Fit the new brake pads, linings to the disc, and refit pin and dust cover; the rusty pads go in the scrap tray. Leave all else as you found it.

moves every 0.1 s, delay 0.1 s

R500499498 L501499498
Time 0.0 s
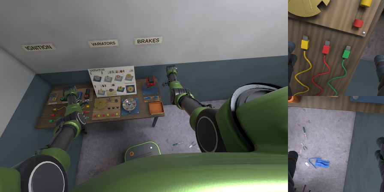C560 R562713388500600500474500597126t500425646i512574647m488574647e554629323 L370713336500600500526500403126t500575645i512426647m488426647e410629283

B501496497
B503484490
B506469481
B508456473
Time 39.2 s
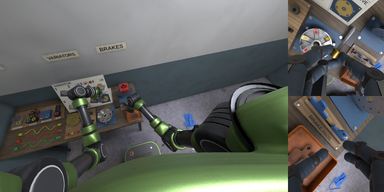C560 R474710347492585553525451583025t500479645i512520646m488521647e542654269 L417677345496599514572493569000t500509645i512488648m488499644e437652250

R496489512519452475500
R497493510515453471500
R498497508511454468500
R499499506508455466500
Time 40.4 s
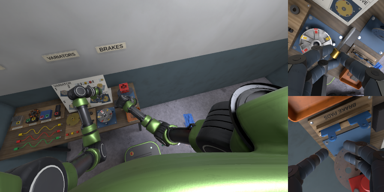C560 R472708355484589543401487491025t500479645i512520646m488521647e531651275 L417676345496599514572493569000t500509645i512488648m488499644e437652250

R501509508474457477500
R501508508473464481500
R502507506475471485500
R501504504483481491500
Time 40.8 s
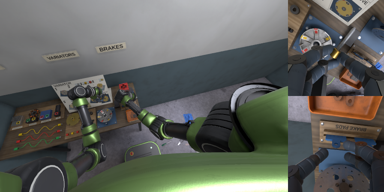C560 R472711357495599512413502450025t500479645i512520646m488521647e525648283 L417677345496599514572493569000t500509645i512488648m488499644e437652250

hold
hold
hold
hold
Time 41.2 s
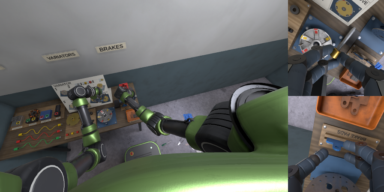C560 R472712358500600500420500440025t500479645i512520646m488521647e521645287 L417677345497599514572493569000t500509645i512488648m488499644e437652250

hold
R501506500498500499500
R500513500496500499500
R500516500495500499500
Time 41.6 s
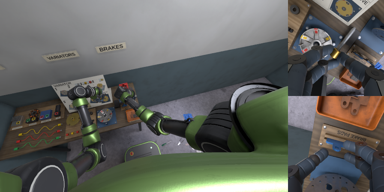C560 R472713358501600499420500439025t500479645i512520646m488521647e520645288 L417677345496599514572493569000t500509645i512488648m488499644e437652250

R501516500496500499500
R501514500
R501512499t500504500i500496500m500496500
R501508498t500508500i500493500m500493500
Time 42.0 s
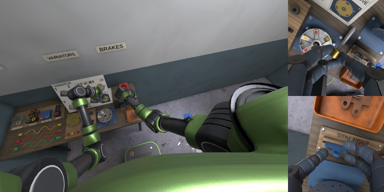C560 R472718358502600495420498439025t500479645i512520646m488521647e518643291 L417677345497599514572493569000t500509645i512488648m488499644e437652250

R501504499t500503499i500498499m500497499
R501502499t500502500i500498500m500497500
Rt500504500i500496500m500495500
Rt500503501i500497501m500496501
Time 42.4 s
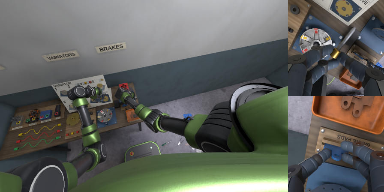C560 R472720358502600495420498439016t500483645i512516646m488516646e518642291 L417676345496599514572493569000t500509645i512488648m488499644e437652250

Rt500501500i500496500m500501500
Rt500501499i500500499m500498499
Rt500505498i500498499m500495498
Rt500508497i500496498m500492497
hold
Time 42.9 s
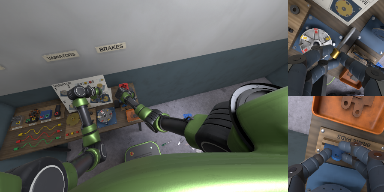C560 R472720358502600495420498439012t500485645i512513646m488515647e518642291 L417677345496599514572493569000t500509645i512488648m488499644e437652250

hold
R501499499m500492498
Rm500492497
hold
R501499499i500499500m500491497
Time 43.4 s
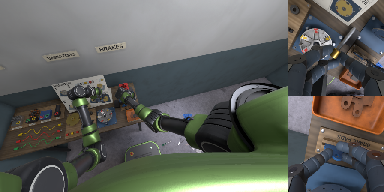C560 R472720358502600495420498439008t500487645i512509644m488515647e518642291 L417677345496599514572493569000t500509645i512488648m488499644e437652250

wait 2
R501491499
R501483499
R501474499503502502500
R501469498508505504500
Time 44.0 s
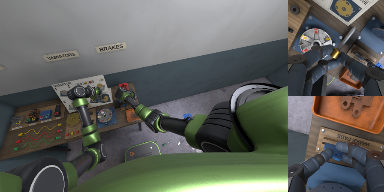C560 R472718358502600495420498439008t500487645i512508644m488515647e518643291 L417677345497599513572493569000t500509645i512488648m488499644e437652250

R502468496517512507500
R502468494525518511500
R502471494529524515500
R501473494530527518500
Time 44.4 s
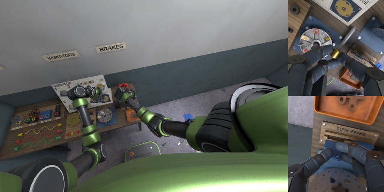C560 R472709357496599510415501448008t500487645i512508644m488515647e524647284 L417677345497599513572493569000t500509645i512488648m488499644e437652250

R500475495527531520500
R498476496524533523500
R497477498519535525500
R496478498515535528500
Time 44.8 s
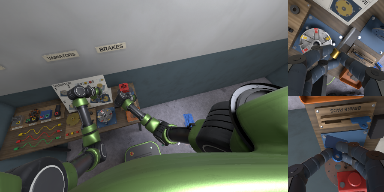C560 R471700357484589542403494477008t500487645i512508644m488515647e531651275 L417676345497599514572493569000t500509645i512488648m488499644e437652250

R496479499511536530500
R496479499508536531500
R495478501505536531500
R495478502502536532500
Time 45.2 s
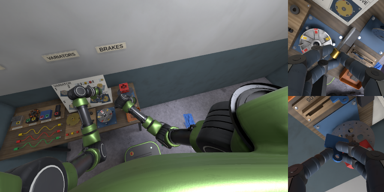C560 R470694357479576562407465511008t500487645i512508644m488515647e534652272 L417677345497599514572493569000t500509645i512488648m488499644e437652250

R494477503499535532500
R494476504496534533500
R493476505493534533500
R493475506491534533500
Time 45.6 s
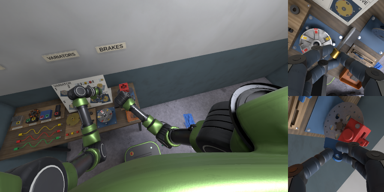C560 R468687358480568571435437542008t500487645i512508644m488515647e534652273 L417677345497599514572493569000t500509645i512488648m488499644e437652250

R492474508488534532500
R492475511486534530500
R491475515483534528500
R489476519480534525500
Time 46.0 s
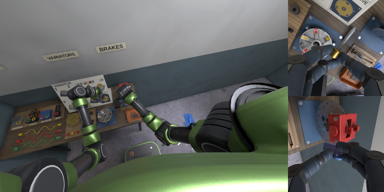C560 R465679361482569570481428566008t500487645i512508644m488515647e532651277 L417676345496599514572493569000t500509645i512488648m488499644e437652250

R488477523476534522500m500490496
R487479527473534519500
R486482531471534516500
R486487534471535514500
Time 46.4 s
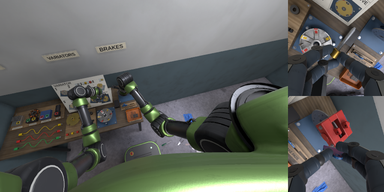C560 R461672368487581558525446580008t500487645i512508644m488515647e526647288 L417677345496599514572493569000t500509645i512488648m488499644e437652250

R486493538471536511500
R486498540471536508500
R487501538473533506500
R489503532477528504500
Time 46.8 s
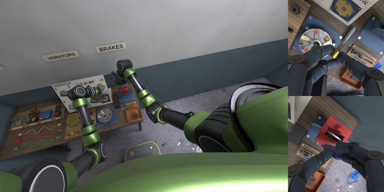C560 R456670379494594533561477576008t500487645i512508644m488515647e519636305 L417677345496599514572493569000t500509645i512488648m488499644e437652250

R493502521484519503500
hold
R500499503
hold
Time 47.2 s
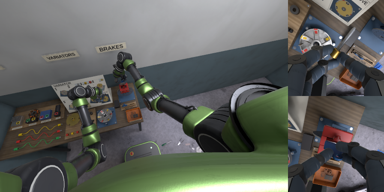C560 R453672386497599514579494561008t500487645i512508644m488515647e515625316 L417677345496599513572493569000t500509645i512488648m488499644e437652249

hold
hold
R501506500499498497500
R500513500497497494500
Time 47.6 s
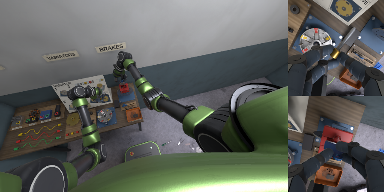C560 R453671387496599513580495560008t500487645i512508644m488515647e515625317 L417676345496599514572493569000t500509645i512488648m488499644e437652250

R499516499497497494500
R499515499497498495500
R500512499
R501509499499499498500
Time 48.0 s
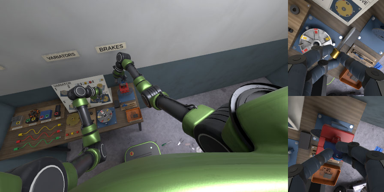C560 R453676387502599510578493562008t500487645i512508644m488515647e513621319 L417677345496599513572493569000t500509645i512488648m488499644e437652249

R501507500t500505499m500489496
R501506501
R500506502
R500507502502500501500
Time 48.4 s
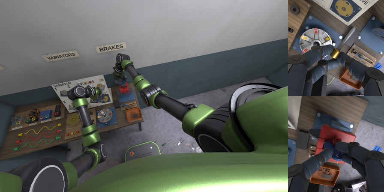C560 R453679388503600509577492563008t500486645i512508644m488515647e512619321 L417676345496599514572493569000t500509645i512488648m488499644e437652250

R501508500510500503500
R502509497520500505500
R503509494530500508500
R503509492536500510500
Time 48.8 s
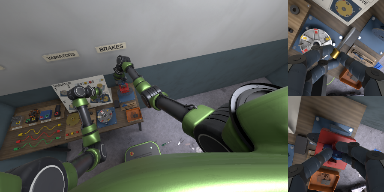C560 R453682388501599517577488562008t500486645i512508644m488514647e513624317 L417677345497599513572493569000t500509645i512488648m488499644e437652249

R504508491540500511500
R503508492541500512500
R503508492542500512500
R503508493542500512500
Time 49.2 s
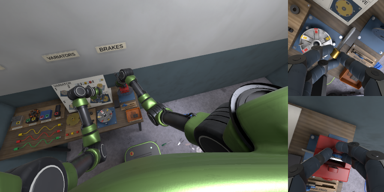C560 R453685388491583554580473554008t500486645i512508644m488514647e523642297 L417676345497599514572493569000t500509645i512488648m488499644e437652250

R503507494539500511500
R503506495533500509500
R503504496523500506500
R502502497
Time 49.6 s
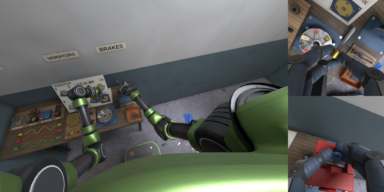C560 R453687387483553583583463541008t500486645i512508644m488514647e533650281 L417676345496599514572493569000t500509645i512488648m488499644e437652250

hold
hold
hold
hold
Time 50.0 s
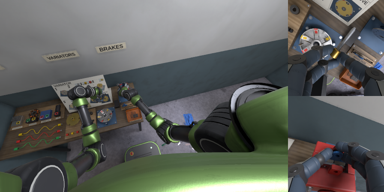C560 R453687387481543589584461537008t500486645i512508644m488514647e535651278 L417677345497599513572493569000t500509645i512488648m488499644e437652250

Rt500505498m500493498
R501498499t500502499m500498499
R501497499t500499500i500501500m500501500
R501495499t500498500i500502500m500502500
R501487499t500496500i500504500m500503500
R501479497t500496500i500505500m500504500
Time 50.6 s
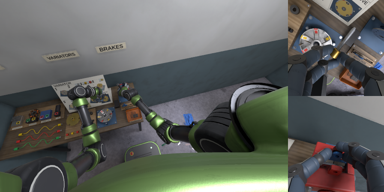C560 R453687386481542589584461537011t500484646i512509644m488517647e535651278 L417677345496599514572493569000t500509645i512488648m488499644e437652250

R504475489499500500500t500494500i500508501
R507476478497500500500t500496500i500508502
R511484461495499500500
R513495448493499500500i500504501
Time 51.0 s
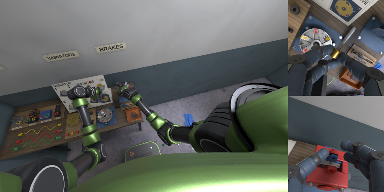C560 R454680383481544588584461537023t500479646i512517646m488520647e536652276 L417677345497599513572493569000t500509645i512488648m488499644e437652250

R511513442491499500500
R507531444490499500500
R502547451489499500500
R497558458489499500500
